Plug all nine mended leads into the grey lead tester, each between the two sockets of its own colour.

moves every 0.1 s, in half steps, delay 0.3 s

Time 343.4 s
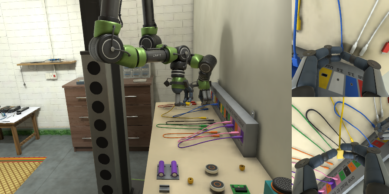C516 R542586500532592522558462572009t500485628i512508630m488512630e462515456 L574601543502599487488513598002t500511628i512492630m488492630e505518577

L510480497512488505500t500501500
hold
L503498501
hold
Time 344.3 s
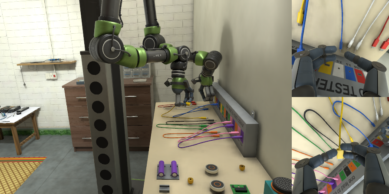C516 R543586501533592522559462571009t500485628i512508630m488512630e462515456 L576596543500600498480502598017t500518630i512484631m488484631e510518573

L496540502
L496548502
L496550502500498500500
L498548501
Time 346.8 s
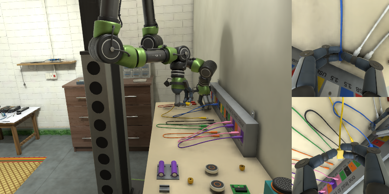C516 R542586500533592522559462571009t500485628i512508630m488512630e462515456 L576610544505598482479519596002t500510625i512491631m488490631e507518575

L497498499
L497490499498500501500
L498482501501500502500
L497472499505500502500t500499500
L497462499507502501500t500497499
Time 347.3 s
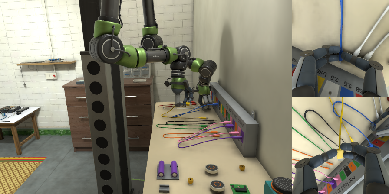C516 R543586500533592522559462571009t500485628i512508630m488512630e462515456 L576610544505598481479519596002t500510626i512491630m488491630e507518575

L495456503507508501500t500497498i500502499m500502500
R498498501499502498500 L491450509505514502500t500498499i500503499m500503499
L491440518505520502500t500498500i500503499m500503499
L492432527506524503500t500499503i500502501m500502501
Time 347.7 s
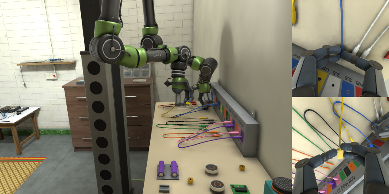C516 R543586501533592522559462571009t500485628i512508630m488512630e462515456 L576606544504599484479517596000t500510627i512493630m488492630e507518576

L494434540506530503500t500499503
R498498501 L493446547507532505500t500498502
L495474546509532504500t500495497i500504498m500504498
L495492534508524503500t500487490i500511493m500511493
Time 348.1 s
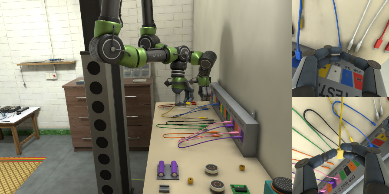C516 R543586501534592521560462570009t500485628i512508630m488512630e462515456 L575596546501599486489514598000t500508628i512495629m488495630e503518578

L497502520505514502500t500481482i500517488m500517488
Lt500486488i500513492m500513492
Lt500492495i500508496m500507496
Lt500499500i500502500m500502500
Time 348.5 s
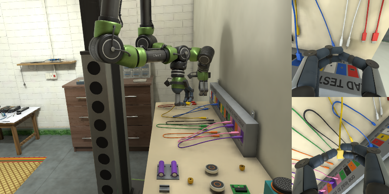C516 R543586501534592521560462570009t500485628i512508630m488512630e462515456 L574592553497600491504510599000t500503626i512498628m488498628e499518579

Lt500502502i500499501m500499501
Lt500504503i500496502m500496502
Lt500504503i500496502
Lt500504502
Lt500503501
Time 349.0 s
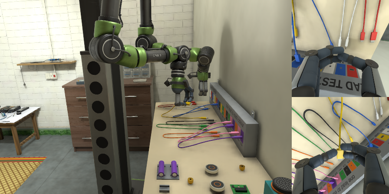C516 R543586501534592521560462570009t500485628i512508630m488512630e462515456 L574592554497600491506509599000t500503626i512499629m488499629e499518580

hold
L498500496500498500500i500499500m500498500
L502506490503492496500t500506501i500495500m500494501
L505514479504486495500t500511502i500489501m500488501
L510520468508478494500t500513502i500487501m500487501
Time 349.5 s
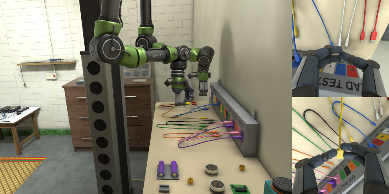C516 R543586501534592521560462570009t500485628i512508630m488512630e462515456 L574592554497600491506509599000t500506627i512496631m488496630e499518579

L511524460510474493500t500509501i500490500
L511524460510474493500t500504500m500495500
L509522466508478494500
L508514476504484495500
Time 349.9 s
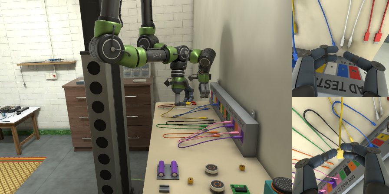C516 R543586501534592521560462570009t500485628i512508630m488512630e462515456 L575595550500600495496505600017t500518629i512484631m488483631e503518577

L503510485503488496500t500499500i500501500m500501499
Li500501500
hold
hold
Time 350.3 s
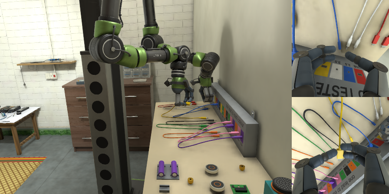C516 R543586501534592521560462570009t500485628i512508630m488512630e462515456 L577598545504600498486502599020t500519629i512482631m488482631e508518574

hold
L496508500499500503500
L495520498498500505500
L495534498
L495546498498500505500
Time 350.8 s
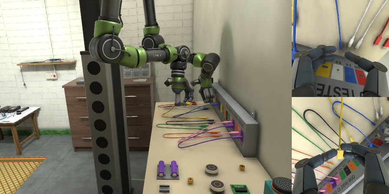C516 R543586501534592521560462570009t500485628i512508630m488512630e462515456 L577598545504600499484502599019t500518629i512483631m488483630e509518574

L496548497
L496546500
L497538499
L498530501
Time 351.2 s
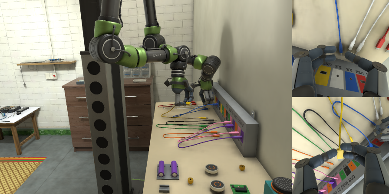C516 R543586501534592521560462570009t500485628i512508630m488512630e462515456 L576603544501600498485502599019t500518629i512483631m488483630e510518573

L498518501
hold
L496506502500500500500t500501501
hold
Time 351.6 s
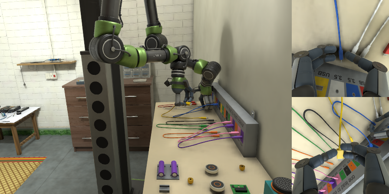C516 R543586501534592521560462570009t500485628i512508630m488512630e462515456 L576609544500600498484502599018t500518629i512483631m488483630e513518571

Lt500502502
hold
Lt500498502i500504500m500504500
Lt500497502i500505500m500505500
L497504499i500505500
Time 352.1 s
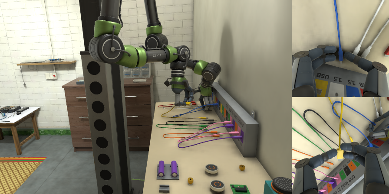C516 R543586501534592521560462570009t500485628i512508630m488512630e462515456 L576610544500600498484502599017t500517628i512483631m488483630e513518571

Lt500497501i500505500m500505500
Lt500496501i500505500m500505500
Li500505500m500505500
Lt500497501i500505500m500505500
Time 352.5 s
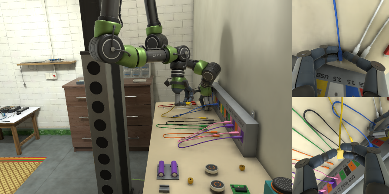C516 R543586501534592521560462570009t500485628i512508630m488512630e462515456 L576610544500600498484502599010t500514628i512487631m488487630e513518571

Lt500501500i500501499m500500499
Lt500498499i500502498m500501498
Lt500497499i500503498m500503498
hold
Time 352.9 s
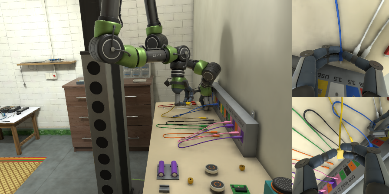C516 R543586501534592521560462570009t500485628i512508630m488512630e462515456 L576610544500600498484502599004t500512629i512491631m488491631e513518571

L498502501
hold
L497500499
L494500497
L488500490500502500500
L484500486500504500500
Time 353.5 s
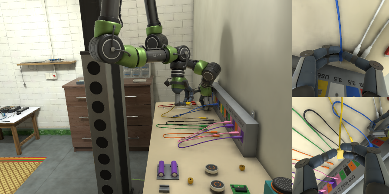C516 R543586501534592521560462570009t500485628i512508630m488512630e462515456 L576610544500600498484502599003t500512628i512491631m488491630e513518571

L477500483500506500500
L477502483500506500500
L481504485
L485504490500504500500
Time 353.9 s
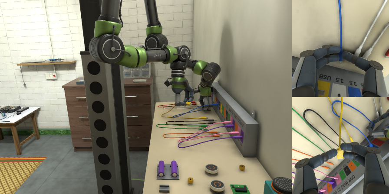C516 R543586501534592521560462570009t500485628i512508630m488512630e462515456 L575610543500600498485502599003t500512628i512492631m488491630e513518571

hold
hold
L495504498
hold
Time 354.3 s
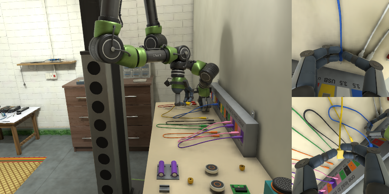C516 R543586501534592521560462570009t500485628i512508630m488512630e462515456 L572610540501600498488502599003t500512628i512492630m488491630e512518571

hold
L498506501498500501500
L498506501496500500500
L499506503486500499500
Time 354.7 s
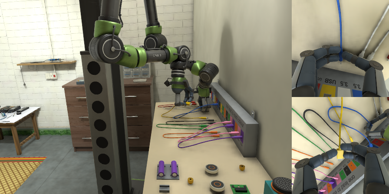C516 R543586501534592521560462570009t500485628i512508630m488512630e462515456 L572610540501600498488502599003t500512628i512492630m488491630e512518571

L499508503478500498500
L499510503471500497500
L497512504471500497500
L497512504476500497500
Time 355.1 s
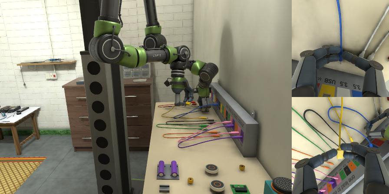C516 R543586501534592521560461570009t500485628i512508630m488512630e462515456 L572610540501600495488505599003t500511628i512492630m488491630e511518572

hold
L498510501
hold
hold
